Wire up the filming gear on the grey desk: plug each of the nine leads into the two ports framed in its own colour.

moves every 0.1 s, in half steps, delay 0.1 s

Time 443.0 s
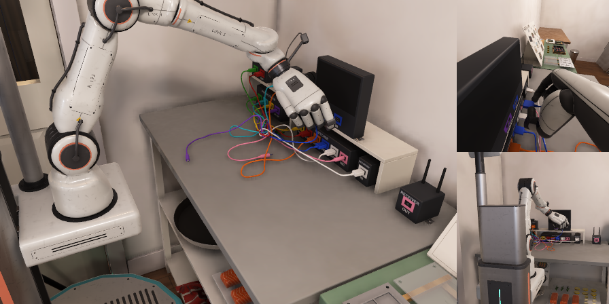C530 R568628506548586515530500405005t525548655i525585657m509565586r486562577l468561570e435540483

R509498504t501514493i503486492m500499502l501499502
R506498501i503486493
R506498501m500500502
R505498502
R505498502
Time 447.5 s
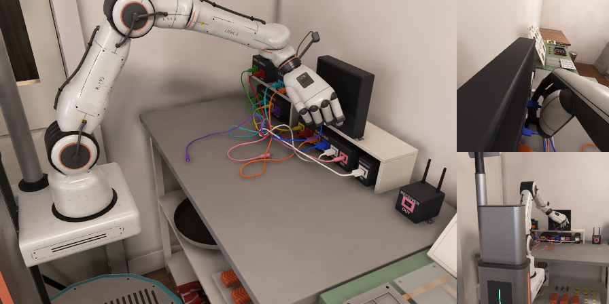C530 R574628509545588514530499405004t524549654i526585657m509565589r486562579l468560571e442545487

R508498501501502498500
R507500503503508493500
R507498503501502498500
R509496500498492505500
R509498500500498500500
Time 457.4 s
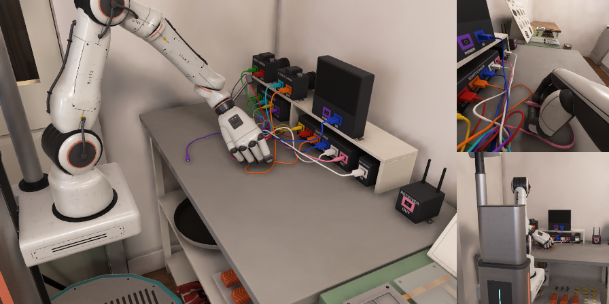C530 R528662517548587513527500404007t524546654i525588656m509562604r486558593l470556584e427539489

R499512497t500497501i500503501
hold
Rt499497502i499503502
Rt499496502i499504502
Rt499496503
R499508497t499503502i500499502
R501504492i500497502
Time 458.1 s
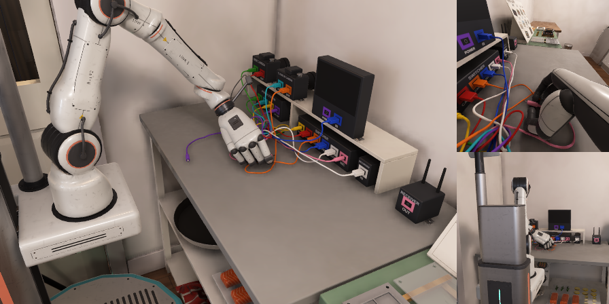C530 R528663517548587514528500404008t525545653i525589655m509562605r486558593l470556585e427539489

R502502490t499504501
R501506492i500496500
R500508496t499503500i500496500
Ri500496500
Rt499503500i500496500
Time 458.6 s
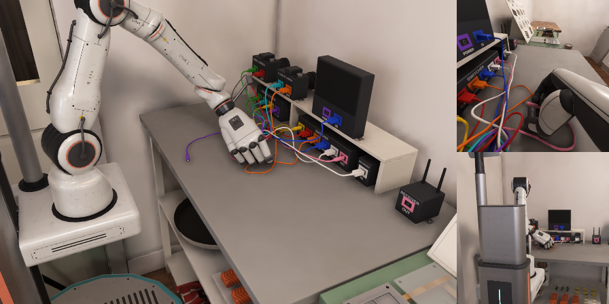C530 R528663516548587514528500404002t525549654i526583656m509562605r486558593l470556585e427539489

R499508497t499503500i500496500
Rt499503501i501496501
R499508497t499503501i501496501
Rt499500500i500499500
Rt499506497i500495497m500500497r500500498l500500498
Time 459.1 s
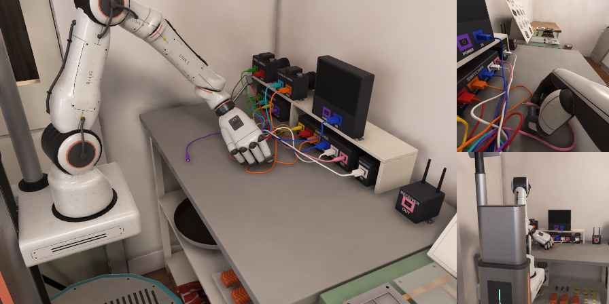C530 R528663516548587514528500404000t526552655i527579657m509562605r486558593l470556585e427539489

R499506497t500510495i501490495m500499495r500500496l501500496
R499502497t500512495i502489494
R493498497m500500495r500500496l501501496
R484498493i502490495m500500495r500500496l501501496
R475496491r500500496
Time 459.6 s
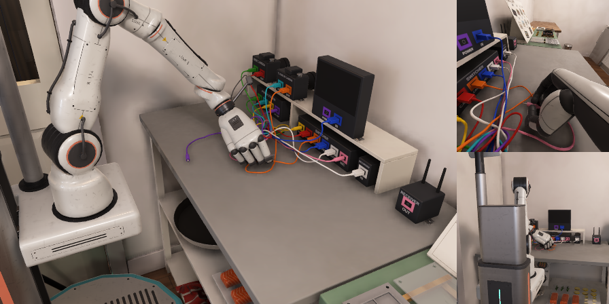C530 R528663516548587514528500404000t525553654i526578656m509561599r486557588l470556580e426539488

R474496490t500508497i501493497m500500496r499501496l500501497
R475496491t500505498i500496498m500500496r499501496l500501497
R475494491i501495498m500500496r499501496l500501497
R477488492m500501496r500501496l500501497
R478482490m500501497l500501497
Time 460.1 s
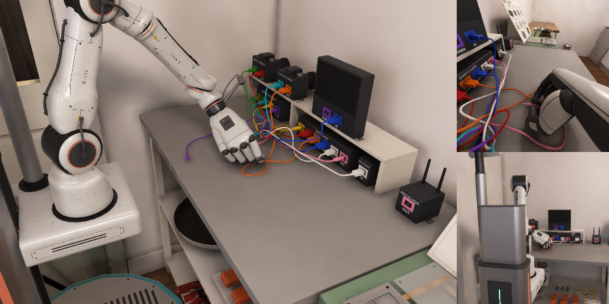C530 R521661514548587514528500404000t525553654i526578656m509561593r486558582l469558575e422537486

R482472492
R485464495m500502498r499502499l500501499
R493472497t501506497
R498486499t501507497i501493497r499502499
Rt501506498i501495498
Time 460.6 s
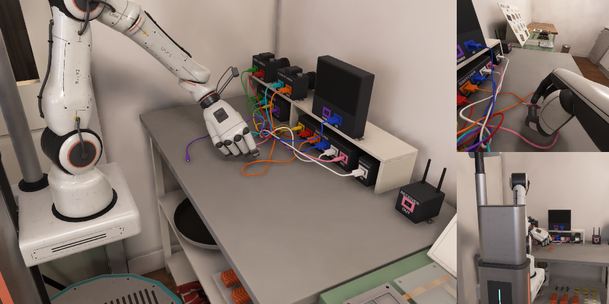C530 R517654512548587514528500404000t525553654i526578656m509564589r485560580l469559572e416534480

hold
R499500497
R506488487499500502500t500509495i501491495m500500501r500500501l501499501
R517470472498498504500t501514493i502487493
R532462453497496507500l501500500
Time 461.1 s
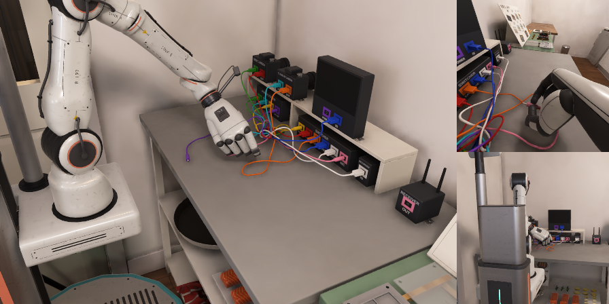C530 R518653511547587513528500404000t525553655i526578657m509564589r485560580l469559573e415534480

R549468430496496509500t502515493i503486493r500501499
R559478417496496509500t502516492i503485491
R562488416497496507500t502519490i503482489m500500499
R564494417497496507500t503522488i504479487
R565496415496498505500t503525485i505477484
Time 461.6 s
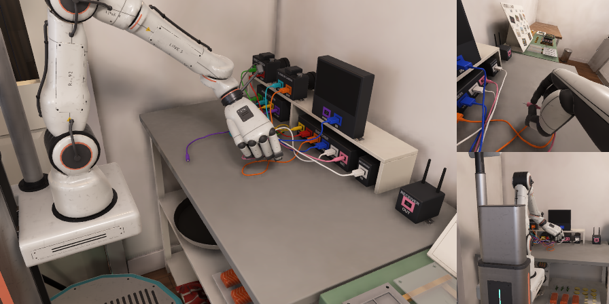C530 R532647492538591513532500405000t525553655i528578657m509564589r486561580l469559572e415533474

R565498415496498505500t504527483i504474482
R566502418497498503500t505530481i506472479
R568504419497500503500
R567504420497500503500
R567506420
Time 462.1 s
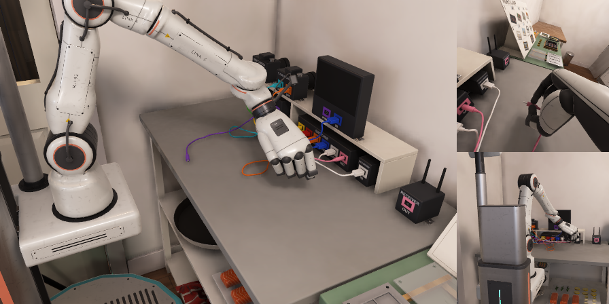C530 R551648469532594512535500406000t524554655i526578657m509564589r486561580l469559572e425535472

R567508420496498498500
R565508424
R560506431498500499500
R547506444
R537504457
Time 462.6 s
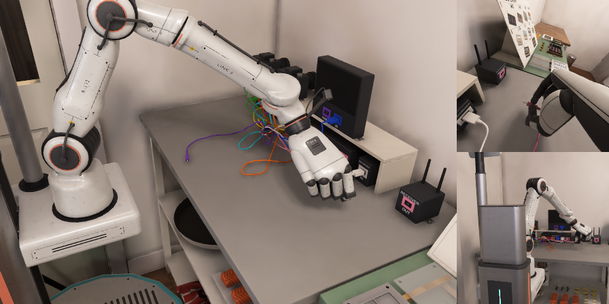C530 R568650449530595512536500407000t524554655i526578657m509564589r486561580l469559572e439541468

R522502475
hold
hold
R498498499
hold
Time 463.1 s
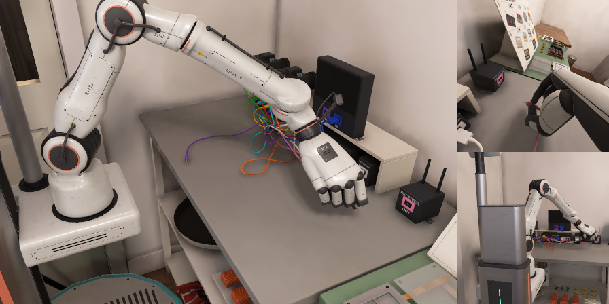C530 R572651445531594511536499407000t525554655i526578657m509564589r486561580l469559572e444543466

hold
hold
hold
hold
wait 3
R520498480
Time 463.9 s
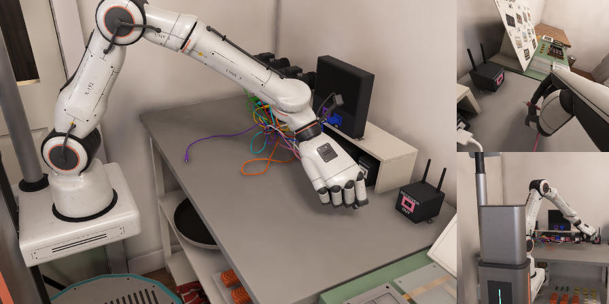C530 R572651445531594511535499406000t525554655i526578657m509564589r486561580l469559572e444543466

R544498461500498500500
R570502453499494502500
R584504459500492500500
R582508484500492500500
R569510507500492500500
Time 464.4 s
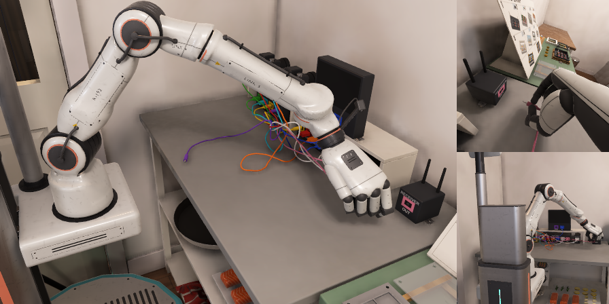C530 R586652437530595512539500408000t525554655i526578657m509564589r486561580l469559572e455550463

R551510519
R534506518
R517502510500498496500
hold
hold
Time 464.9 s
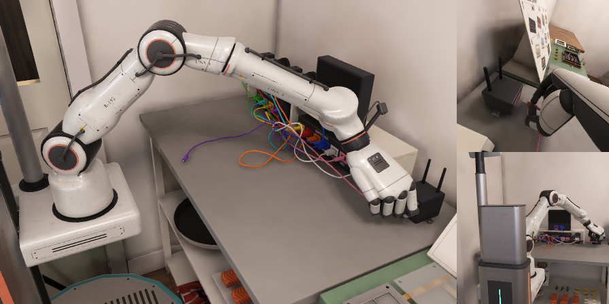C530 R598654440529595513542500409000t525554655i526578657m509564589r486561580l469559572e464559463

hold
R505496502498500504500
R511494505499502508500
R512496508499500506500
R508498506
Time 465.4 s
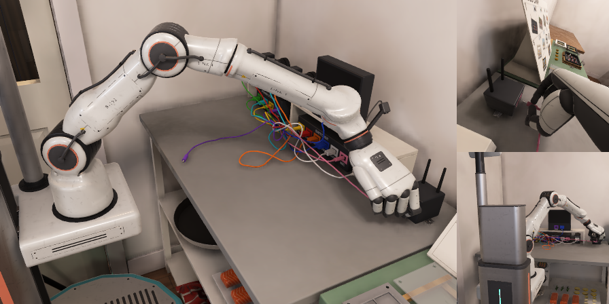C530 R600654440527596512541500409000t525554655i526578657m509564589r486561580l469559572e466560464

R507496503
R505498502500500500500
R505500502
R506498501
R504496500
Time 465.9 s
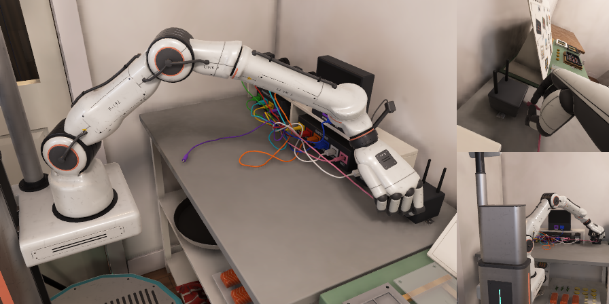C530 R602654441525596512541501409000t525554655i526578657m509564589r486561580l469559572e468563464

hold
hold
R504496500500496500500
R507496499501492498500
R509496500501492498500
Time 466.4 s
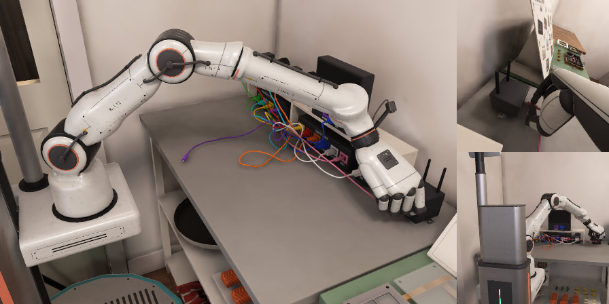C530 R603654441525596512543501410000t525553655i526578657m509564589r486561580l469559572e469564464

R511494500501492498500
R512496503500494500500
R510496502500496500500
R512496503
R512496503
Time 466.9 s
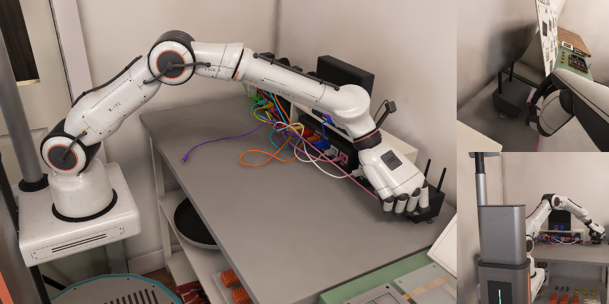C530 R604654442524596514547501412000t524553655i526577657m509564589r486561580l469559572e469564464

hold
hold
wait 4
R507496503
hold
hold
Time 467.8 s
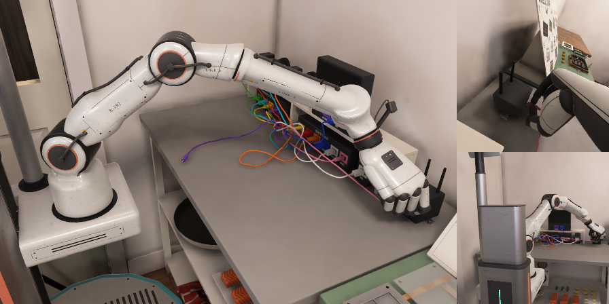C530 R605654442524596514547501412000t523553655i526578657m509564589r486561580l469559572e470565464

hold
hold
hold
hold
hold
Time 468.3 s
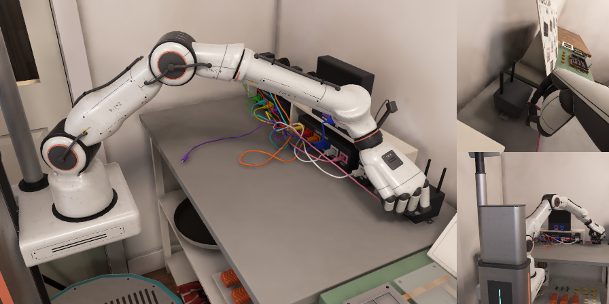C530 R605654442524596514547501412000t523554655i526578657m509564589r486561580l469559572e470565464

hold
hold
R506496501502494496500
R506496501502492495500
R506498501503500493500
R505498502502508495500
